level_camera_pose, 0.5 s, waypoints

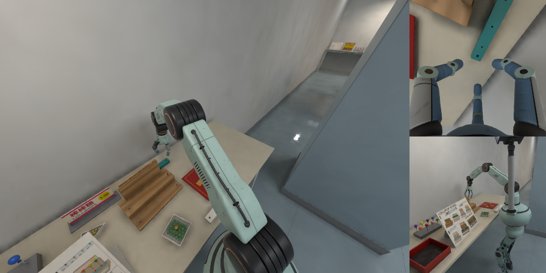R -258 625 627, -11 99 5, -71 -11 69, 62, tips 0 -39 147, 34 19 147, -34 19 147. Base. Camera 760, 0 63 77, 100 0 0
R435656407489599505429489569062t500500500i500500500m500500500 B500500500

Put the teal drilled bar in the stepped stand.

R428665407495600505424493564062t500500501i501500500m499500500
